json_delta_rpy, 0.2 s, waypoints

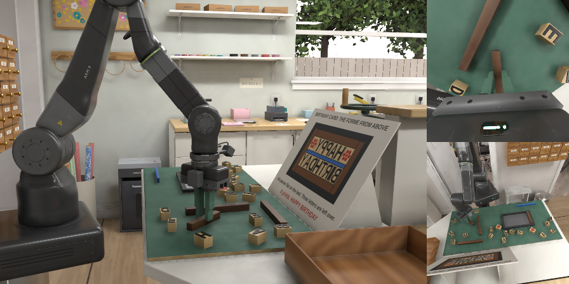R 384 -235 33, 0 0 -100, 42 -91 0, 16. Camera -27 -1054 355, 46 87 -16, 88 -47 0

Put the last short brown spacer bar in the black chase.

{"arm": {"position": {"x": 1.0, "y": 0.2, "z": 13.7}, "grip": 0.08}}
